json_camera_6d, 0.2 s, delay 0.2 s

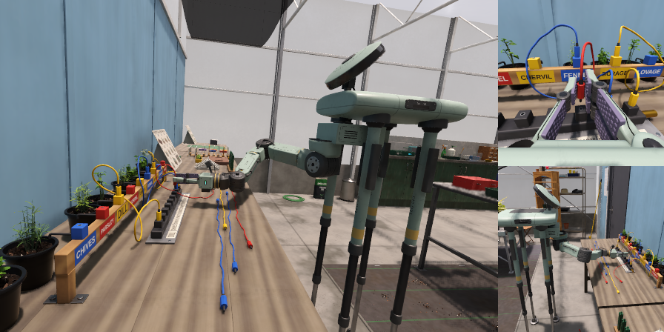R -294 54 1057, -100 -5 -2, -1 -16 99, 12. Base. Camera 1174, 8 -98 -16
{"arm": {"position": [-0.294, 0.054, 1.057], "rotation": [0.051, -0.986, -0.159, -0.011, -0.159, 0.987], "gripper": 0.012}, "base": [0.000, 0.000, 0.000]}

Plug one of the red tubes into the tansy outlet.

{"arm": {"position": [-0.295, 0.061, 1.057], "rotation": [0.058, -0.985, -0.163, -0.013, -0.164, 0.986], "gripper": 0.000}, "base": [0.000, 0.000, 0.000]}
